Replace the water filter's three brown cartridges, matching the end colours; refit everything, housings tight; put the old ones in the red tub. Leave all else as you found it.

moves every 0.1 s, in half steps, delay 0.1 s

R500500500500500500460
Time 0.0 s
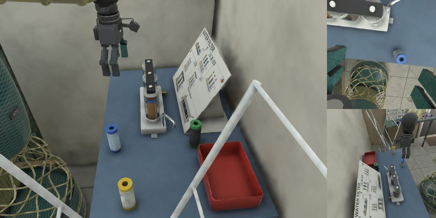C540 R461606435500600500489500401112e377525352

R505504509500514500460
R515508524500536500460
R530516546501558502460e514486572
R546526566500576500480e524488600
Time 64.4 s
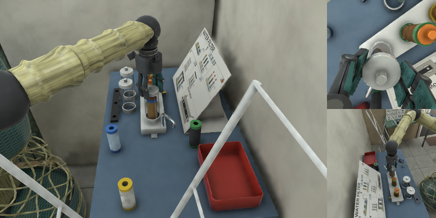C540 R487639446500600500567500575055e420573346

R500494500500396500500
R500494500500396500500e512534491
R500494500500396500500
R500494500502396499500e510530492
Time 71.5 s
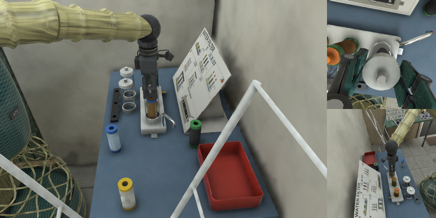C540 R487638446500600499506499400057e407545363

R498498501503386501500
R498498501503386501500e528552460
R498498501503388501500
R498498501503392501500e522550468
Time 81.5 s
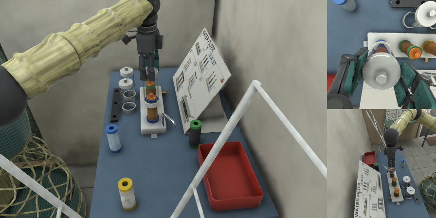C540 R487617446500600500530500596056e420572346

R498430501500608500500e466436523
R494440500500608500500e466438523
R482458503500606500500e463442516
R465480504500602500500e462448506
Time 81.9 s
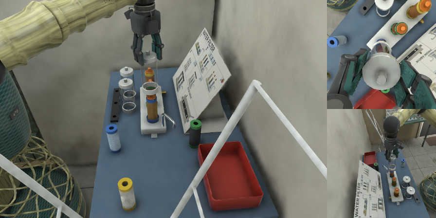C540 R486603446500600500590500544056e413558351

R453498505500600500500e457450499
R444514504501598502500e456452495
R440524505501596502500e454452496
R444534504501598502500e454454502
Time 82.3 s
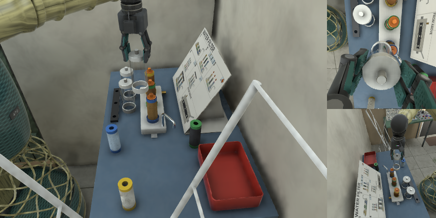C540 R475604447501600500596500471056e403546351

R446542505499600503500e454454508
R453554505499602503500e458456518
R461562504500604500500e459454528
R469568503500608500500e463456537
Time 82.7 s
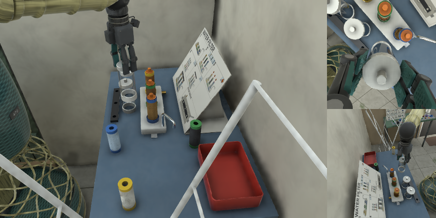C540 R464615448500600500549500413056e394536353

R475572503501612502500e466456551
R482578503501616502500e469458567
R488578502500616500500e473462578
R494572500498604501500e480470578
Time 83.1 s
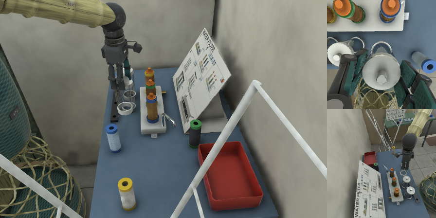C540 R460631449500600500467500406056e386527364

R497564499500586500500e488480573
R497552499500558500500e494490553
R498536501e503500526
R500522500499504498500e508504510
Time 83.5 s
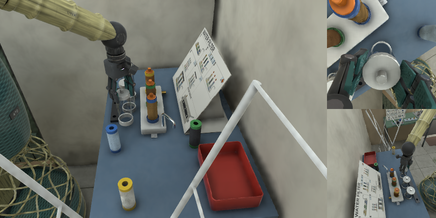C540 R459644448500600500423500437056e384522379

R500514500
R498506501500500500500
hold
R500500500
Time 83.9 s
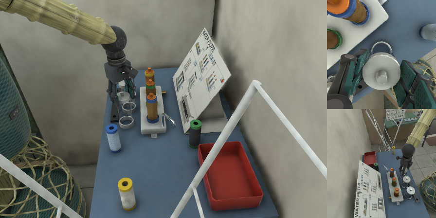C540 R459647448500600500422500437056e385523381

hold
hold
R500500500500502500520
hold
hold
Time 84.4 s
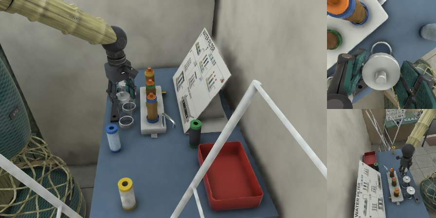C540 R459647448500600500422500438070e385523381

hold
R498490501
R498470501
R503452501
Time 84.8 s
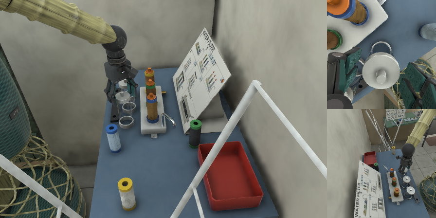C540 R459646448500600500422500438076e385523381

R506440500
R529448498500500500470e499500485
R564472493
R593496491
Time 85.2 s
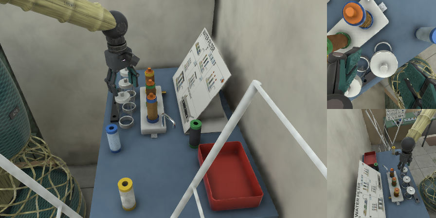C540 R463634448500600500422500438070e381521379

R603508491e564544511
R592508494
R570506493
R541504495
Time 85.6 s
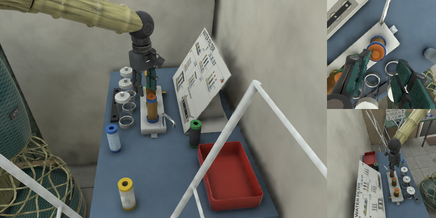C540 R483635446499600500422499438046e393529380

R515502501
hold
hold
R500500500
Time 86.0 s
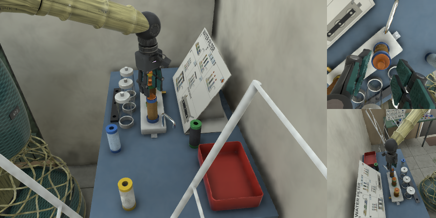C540 R487636446500600500422500438046e396532381

R500506500500500500486
R500516500
R499524503
R499528503
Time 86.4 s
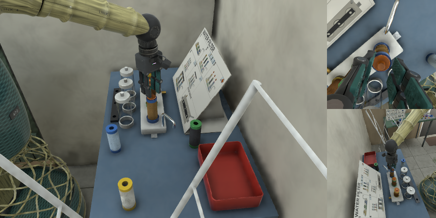C540 R487638446500600500422500438032e397532382

R500522500
hold
hold
R498500501500500500468
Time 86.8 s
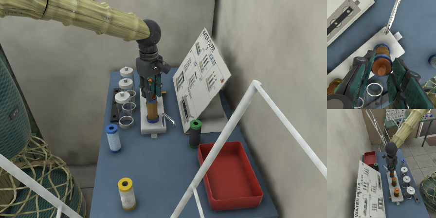C540 R487642446500600500422500438032e398533383

hold
hold
hold
R500496500e502502493
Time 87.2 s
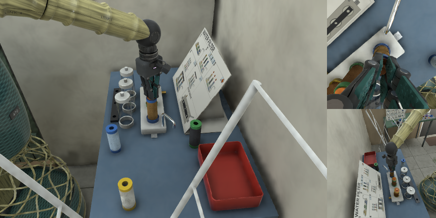C540 R487642446500600500422500438008e398533383

R500484500e497500491
R499470498
R493460494
R486458486
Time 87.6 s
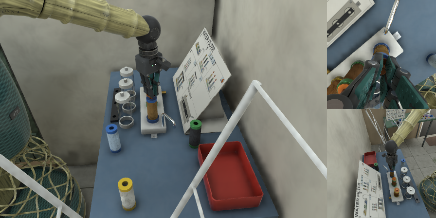C540 R487637446500600500422500438008e397533381

R469472462
R451492442e458474445
R439504429e452476435
R436510426e450478435
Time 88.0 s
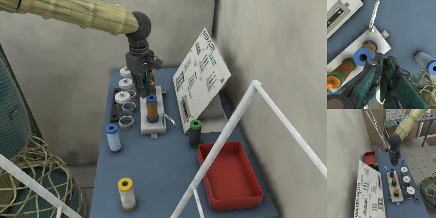C540 R479633436500600500422500438008e390527374

R439512429e450482440
R443510434e452484445
R455508448
R470504466
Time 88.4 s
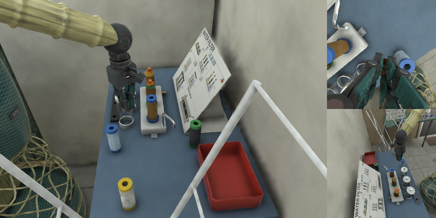C540 R466636421500600501422501438008e379523361

R488502485
R497500497
hold
hold
R485506495
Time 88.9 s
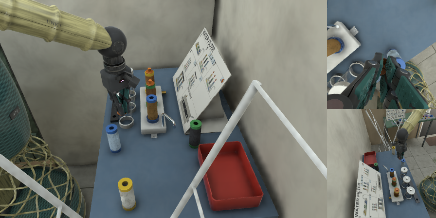C540 R463636418500600500422500438008e375522358

R467514487
R452526479
R447538477e478496476
R465548485500498500500
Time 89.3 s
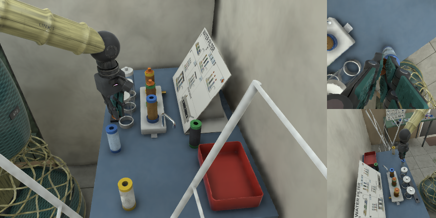C540 R457639415500600500422500438008e372521356

R487548494
R500536500
R501520502
R498508501
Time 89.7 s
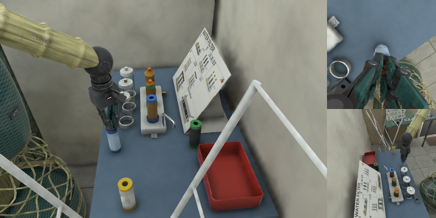C540 R453649413500600500422500437008e373522355

hold
hold
R500502500500500500526
hold
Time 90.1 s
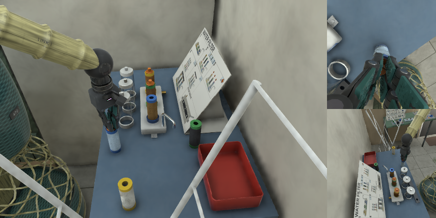C540 R452650413500600500422500437008e374522355

hold
hold
hold
hold
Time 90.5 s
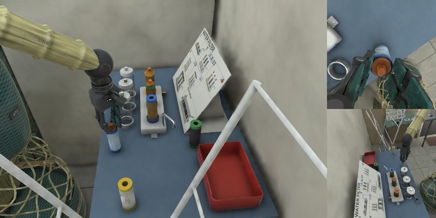C540 R453650413500600500422500437034e374522355

R500490500
R500476500
R505458507e486496492
R514446516e489496498
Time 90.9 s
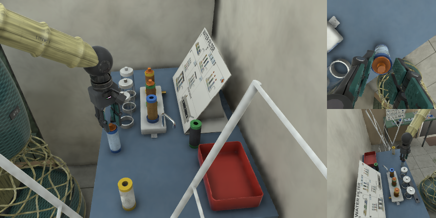C540 R453647413500600500422500437034e373522355

R533450531500500500526e506498515
R553460551e531504538
R567474565e549512552
R573484569e557518556
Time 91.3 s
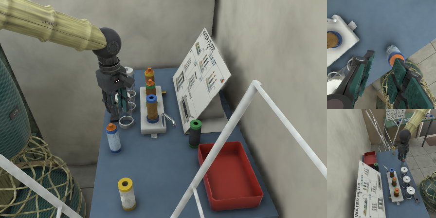C540 R461636422500600500422500437034e374521358

R573490569e560522559
R573494569e561526561
R571504570e558530559
R567512565e558532558
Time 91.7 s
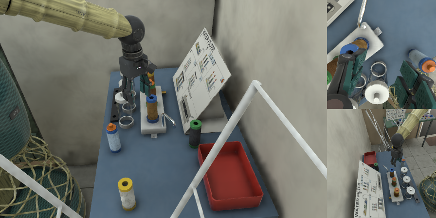C540 R477635437499600500422499437060e387526371

R552520549e546530545
R530526529e531522527
R513524512
hold
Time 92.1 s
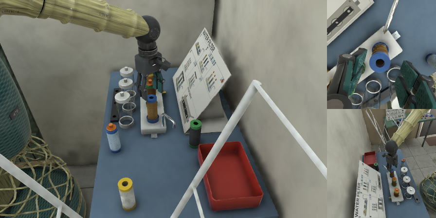C540 R487639446500600500422499437060e397532381

R501502502
hold
hold
R498514501
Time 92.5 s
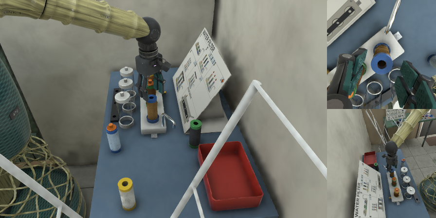C540 R487640446500600500422500437060e398533381

R498526501
R500534500
R500530500
R500518500
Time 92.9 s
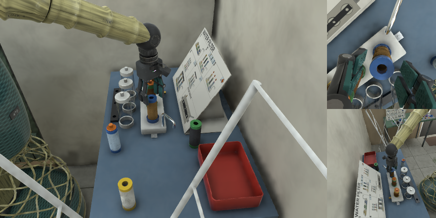C540 R487646446500600500422500437060e399534382

hold
hold
R500498500500500500467
hold
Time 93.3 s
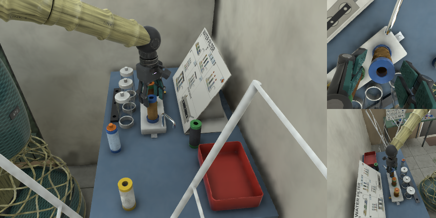C540 R487647446500600500422500437060e400535383

hold
R498500501
R498498501
R500482500
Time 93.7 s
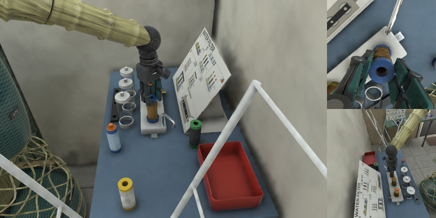C540 R487647446500600500422500437037e400535383

R500462500e490492491
R500434500e481484488
R501414497e475480490
R511416483e479484484
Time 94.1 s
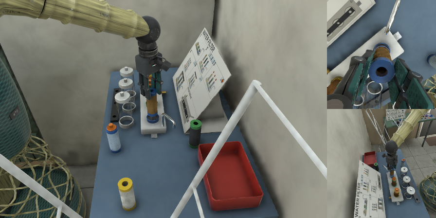C540 R487637446500600500422500437037e398533381

R525430465e490494478
R544456439e503508469
R556478422e514518463
R562492413e522526462
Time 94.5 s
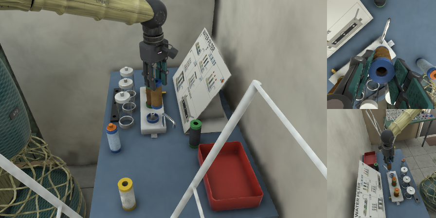C540 R493623436500600500422500437037e395531376

R561500411e525528463
R560508414e525530465
R560510414e526532467
R560512414e527536471
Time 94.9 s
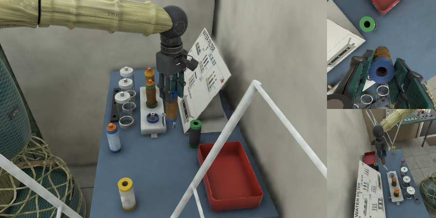C540 R507624417500600500422500437037e400537368

R562510413e528538472
R562510413e531540474
R560512414e531542476
R560514414e533544479
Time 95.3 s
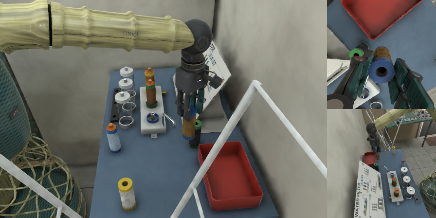C540 R520626398499600500422500437037e407546361

R560514414e534548483
R560518416e537554484
R559526416
R556540422499502498500
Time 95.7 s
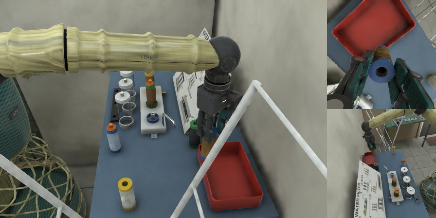C540 R533630379499600501422500437037e415557357

R549554431
R533570456
R514582480
R503574497
